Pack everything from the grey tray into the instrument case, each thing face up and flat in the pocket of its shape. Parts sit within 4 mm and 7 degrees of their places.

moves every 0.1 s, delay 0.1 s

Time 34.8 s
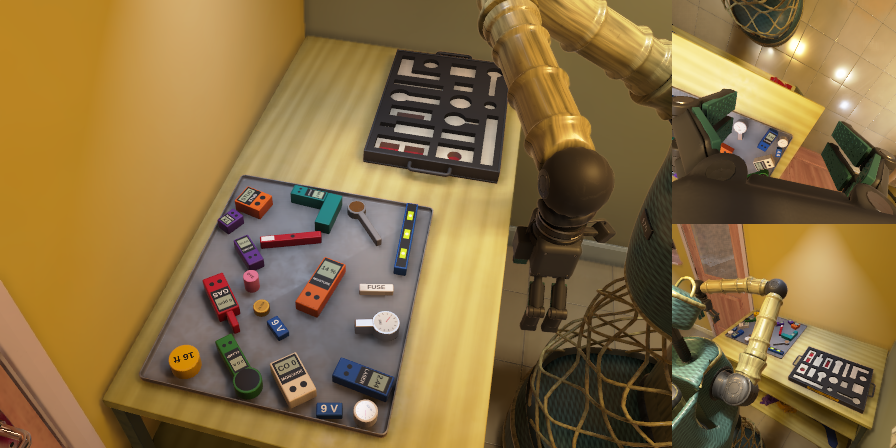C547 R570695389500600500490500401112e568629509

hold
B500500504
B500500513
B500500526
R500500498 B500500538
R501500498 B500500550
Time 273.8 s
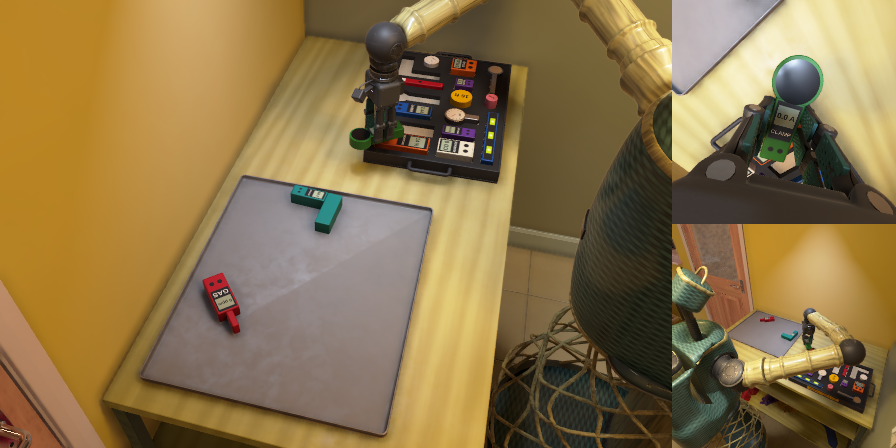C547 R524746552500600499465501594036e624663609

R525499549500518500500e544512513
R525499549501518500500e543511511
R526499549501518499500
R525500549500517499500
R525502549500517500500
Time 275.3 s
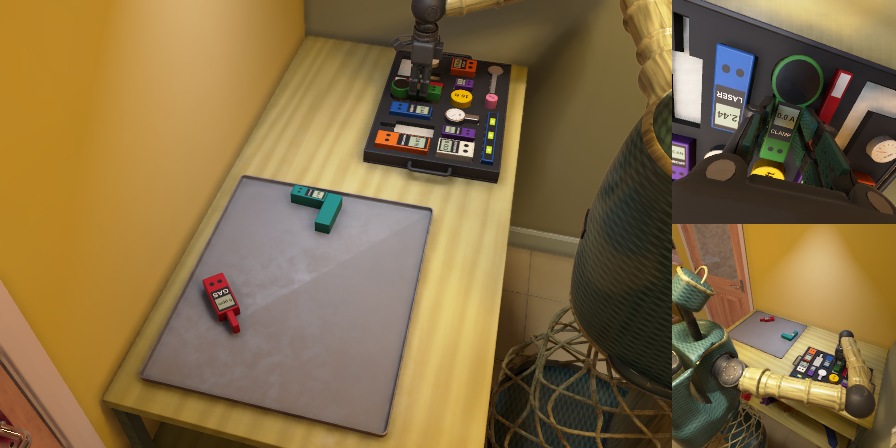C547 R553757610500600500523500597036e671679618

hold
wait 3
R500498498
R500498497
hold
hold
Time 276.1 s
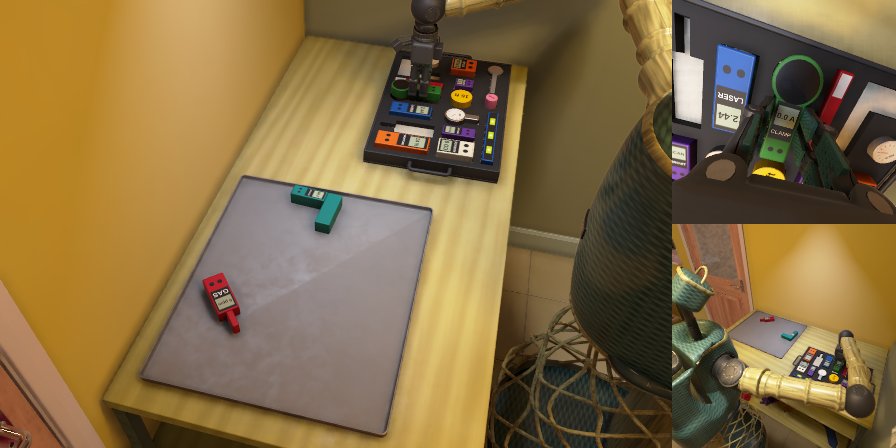C547 R553757610500600499524501597036e671679618

hold
R499500499
R499502499500500499500
R500504499
R500505499
R500504499
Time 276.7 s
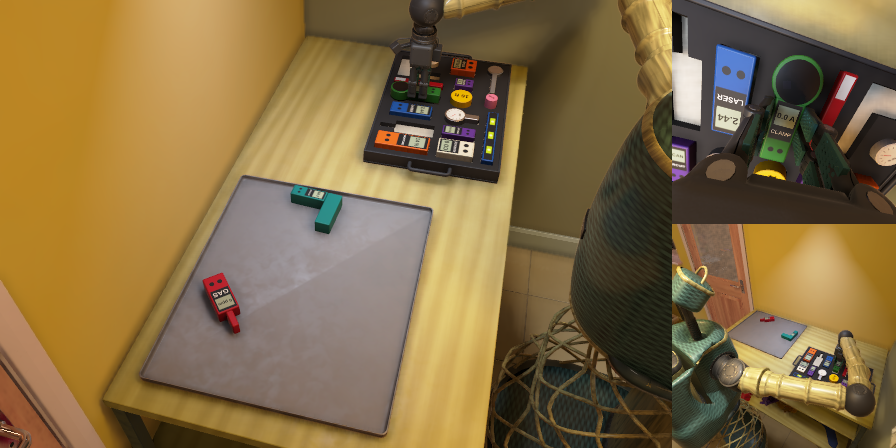C547 R552759609501600499523500597036e670679618

R500504499
R500505499
R500505499
R501503499
hold
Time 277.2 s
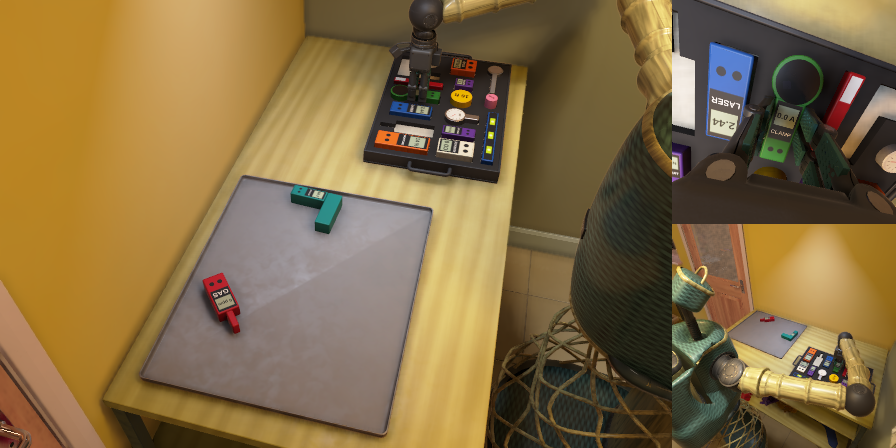C547 R552762609501600499523500597036e669680618

hold
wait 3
R500500500500500500510
R500500500500500500506
hold
hold
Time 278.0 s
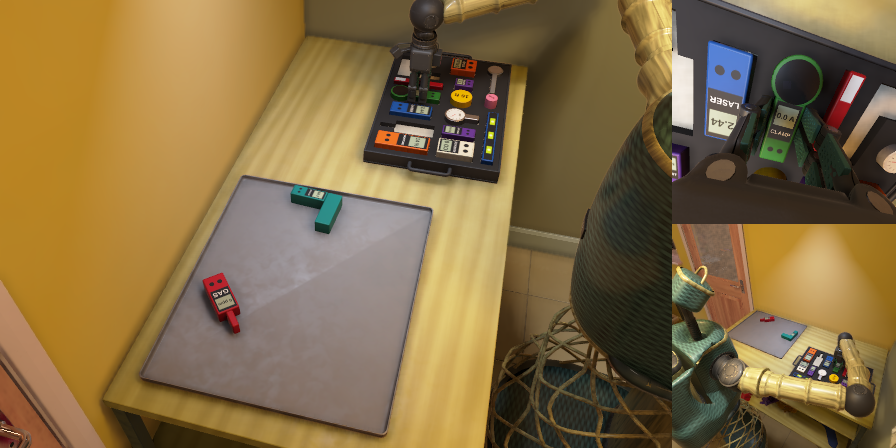C547 R553762609501600499524500597046e670680618

R500496499
R500490499
R496482493
R489475484
R480475472501497500520
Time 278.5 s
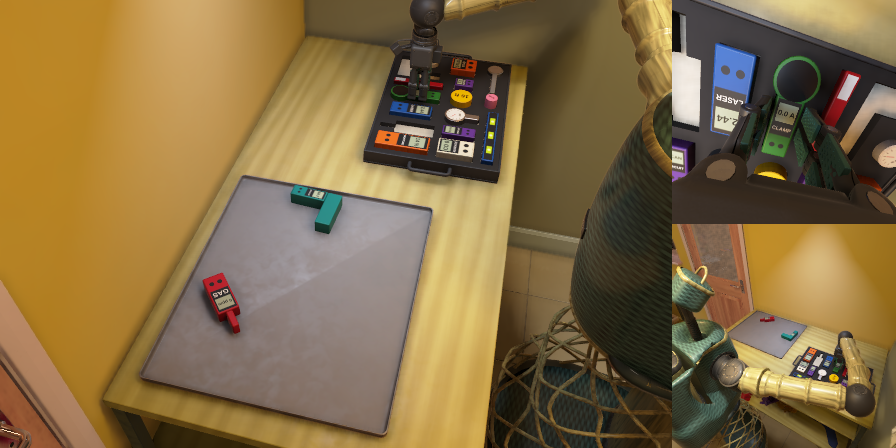C547 R552758608501600499524501597042e670679618

R474483462500492499500
R470490457500487499500
R469494456500483500500
R470497455500481500500e461491495
R470498455500481500500
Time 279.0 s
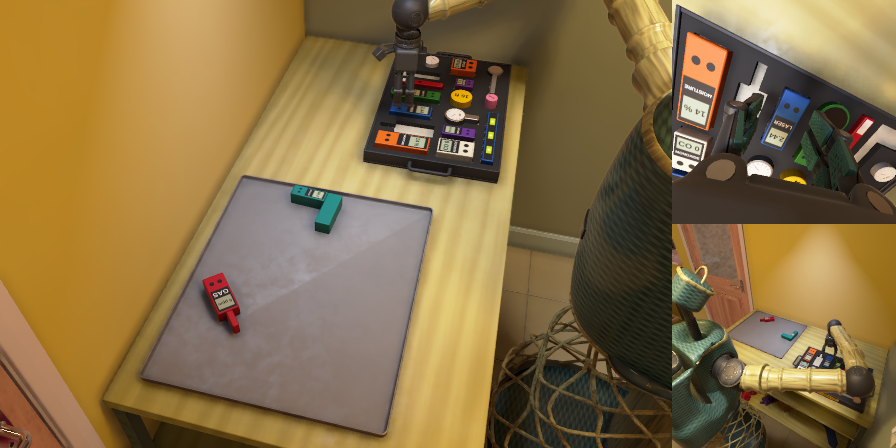C547 R538750589501600500506500600062e653671617

R469499454499481500500
R469499454499481501500
R470500455500481501500
R470499456500481500500
R469499455500481500500e455496484
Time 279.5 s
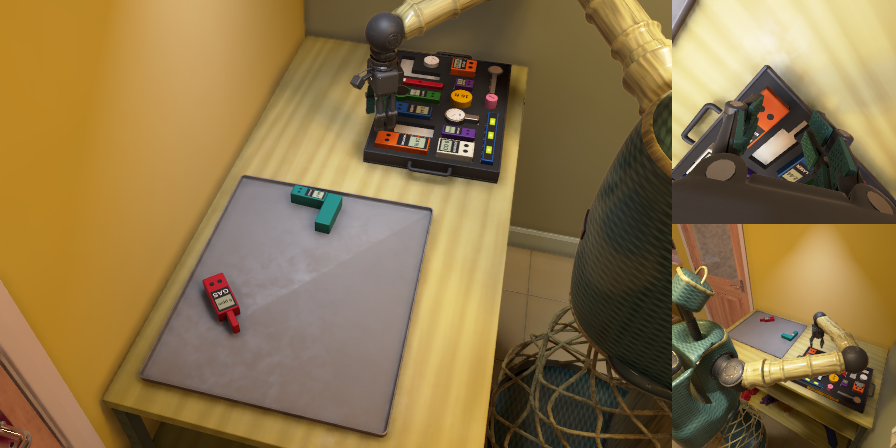C547 R522750565501600500470500595062e629666611

R469500455499481500500e456499483
R470500455499481500500e457498481
R469499456500481501500e459498480
R469500455500480501500
R469500455499480500500
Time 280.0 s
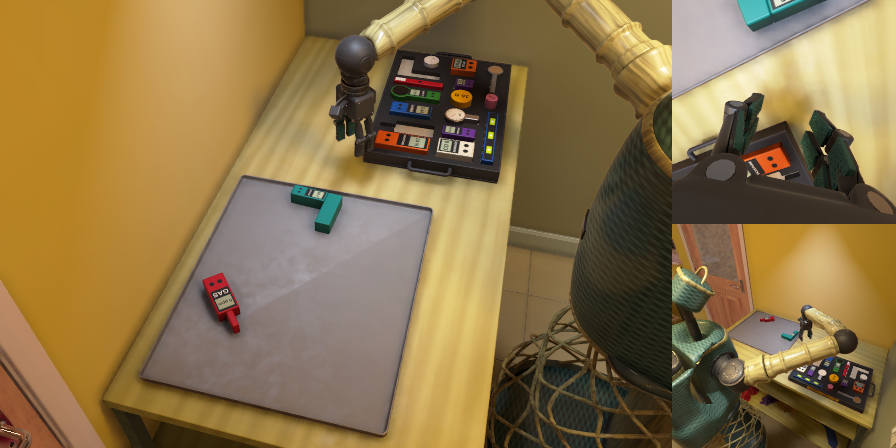C547 R506749541502600501438501579062e605664601

R470499456499481500500
R470499455500481501500
R470499454500481501500
R469500455500481501500e462507470
R469500456500481501500
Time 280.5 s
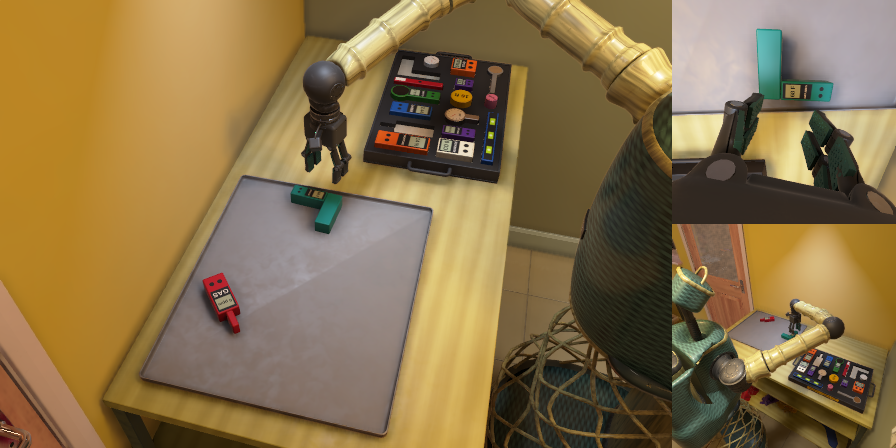C547 R489749516502600500414501551062e582664586

R470500456499481501500
R470499455499481500500
R470500456500481500500
R469500456500481501500
R469500456500481501500
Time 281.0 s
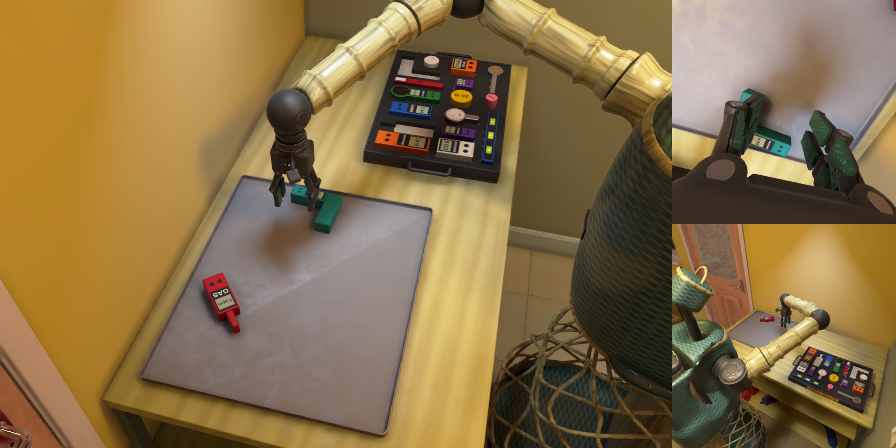C547 R473749492502600500402502517062e563667566

R470500455500481501500
R470500455500481501500
R470500456499481501500
R470501456499481501500
R470503457500482501500
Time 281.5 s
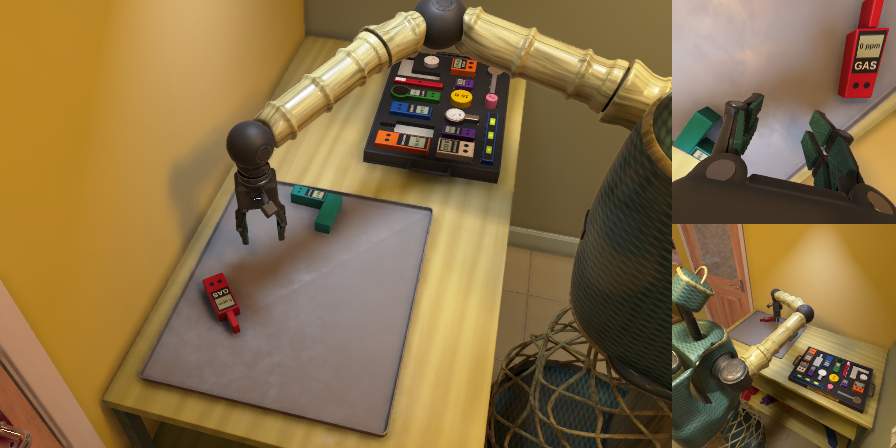C547 R456749468502600500402502481062e548672543

R470504457500483501500
R472507460500486501500
R476510466500492501500
R481513474500496501500
R488515482
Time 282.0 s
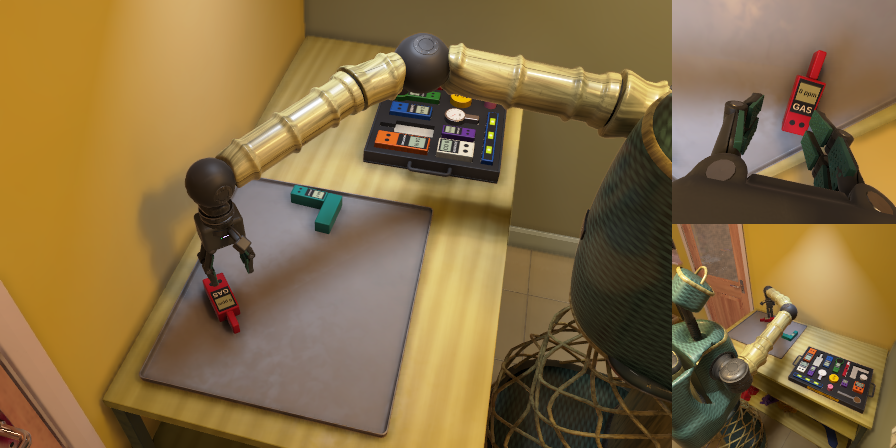C547 R441753446502600500411501455062e537680515

R493515491
R497511498
R499507500
hold
hold
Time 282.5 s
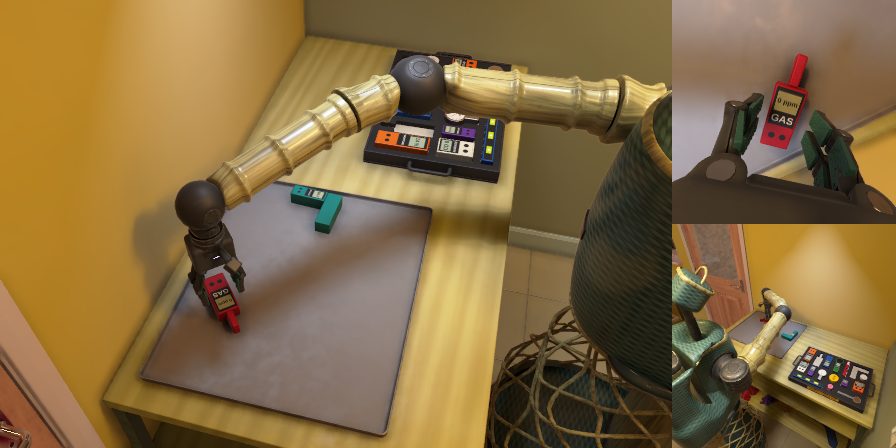C547 R437759441501600500411501454062e536685507

R500499501
hold
hold
hold
R501500501
hold
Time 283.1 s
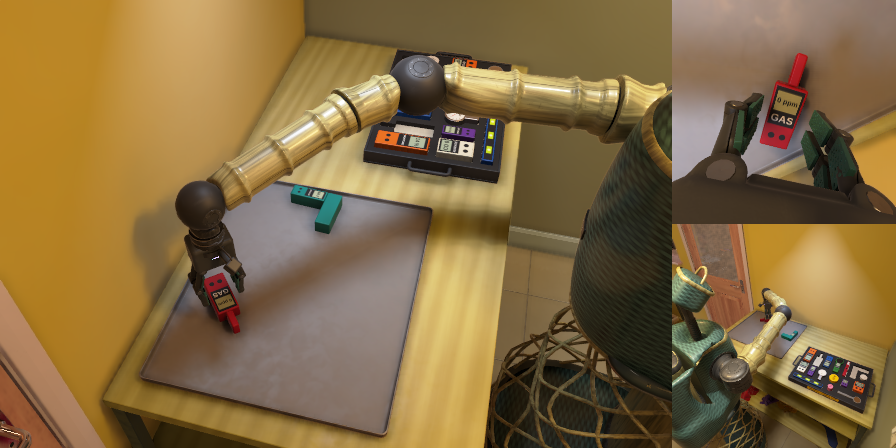C547 R437759441501600500411501454062e536685508

hold
hold
R500504499
R500508499
R500511500
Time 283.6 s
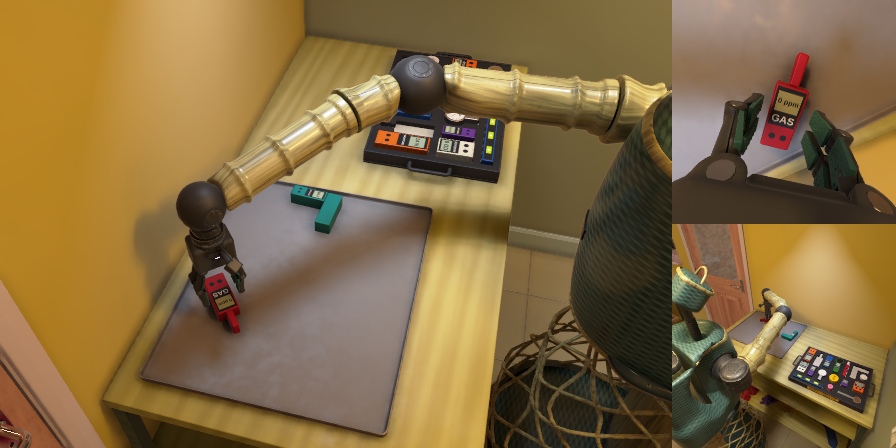C547 R437761441501600500411501454062e536685508

R499512500
R500512500
R500510500
R500507500
R500504500
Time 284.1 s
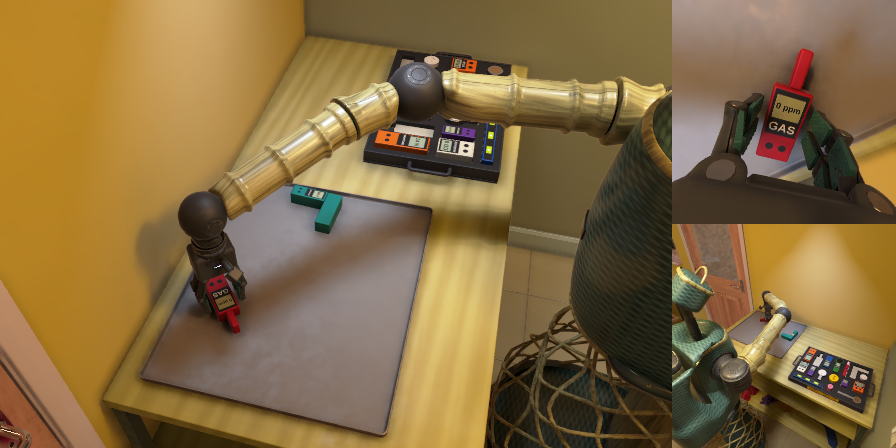C547 R437766441501600500411501454062e535689507

R500501500500501501500
hold
R501499500500500500480
hold
hold
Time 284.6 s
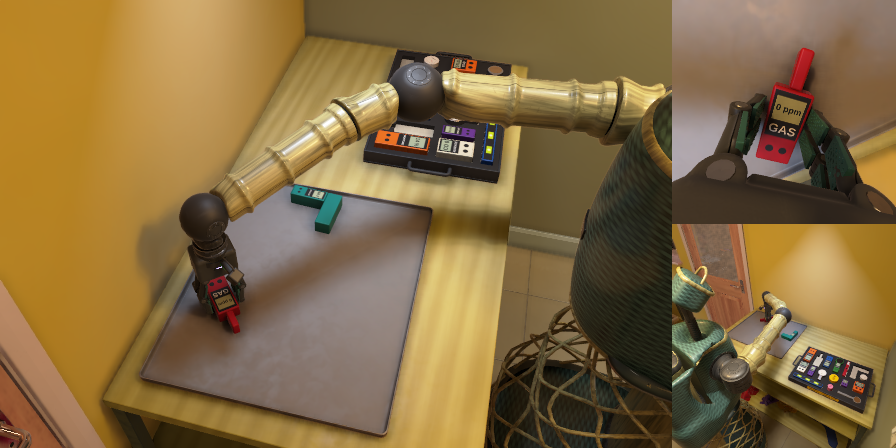C547 R437767441501600500411500455047e535689508

R500500500500500500493
R500497500
R500493500
R500483500500500500504
R502473501
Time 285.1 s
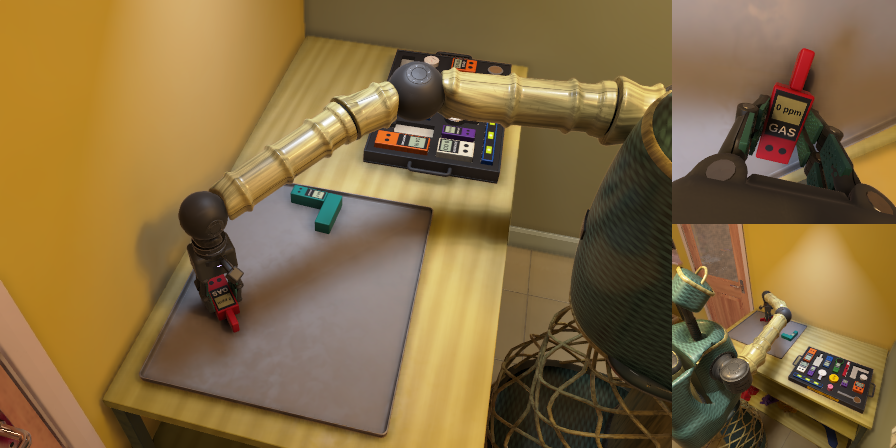C547 R437765441501600500411500455045e535689508

R507467508500501500500
R514466517500502500500
R520470526500505500500
R525477531500510499500
R528485534499515499500
